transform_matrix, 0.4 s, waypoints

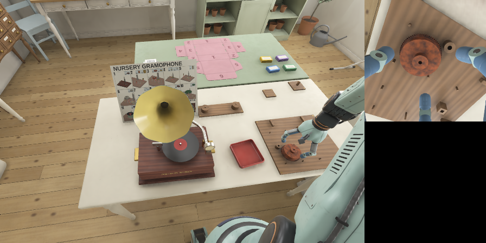R 326 -350 93, -1 4 -100, 100 -4 -1, 88, tips 0 -52 147, 44 26 147, -45 26 147. Base. Head -8 54. Camera 42 200 759, 58 -8 -81, -14 -99 0
matrix: 0.037 0.999 -0.009 0.326 0.999 -0.037 0.036 -0.350 0.035 -0.010 -0.999 0.093; gripper: 0.088; thumb: 0.000 -0.052 0.147; index: 0.044 0.026 0.147; middle: -0.045 0.026 0.147
base: 0.000 0.000 0.000
head: -0.142 0.943

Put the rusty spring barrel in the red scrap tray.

matrix: 0.039 0.999 -0.012 0.321 0.999 -0.039 0.019 -0.362 0.018 -0.012 -1.000 0.084; index: 0.045 0.026 0.147
base: -0.001 0.000 0.000
head: -0.144 0.943
